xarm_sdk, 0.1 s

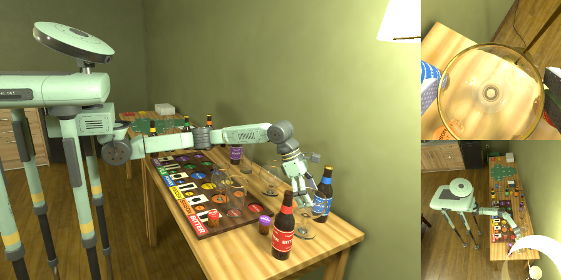R 855 -418 159, 33 -41 -85, -78 -62 -1, 112. Base. Camera 309 -991 602, 29 90 -33, 95 -30 2
arm.set_servo_cartesian([855.3, -417.5, 159.4, -179.5, -31.8, -51.7])
arm.set_gripper_position(792)
base.move(0.0, 0.0, 0.0)

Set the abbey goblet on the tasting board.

arm.set_servo_cartesian([854.1, -417.3, 172.9, -179.5, -32.0, -51.8])
arm.set_gripper_position(721)
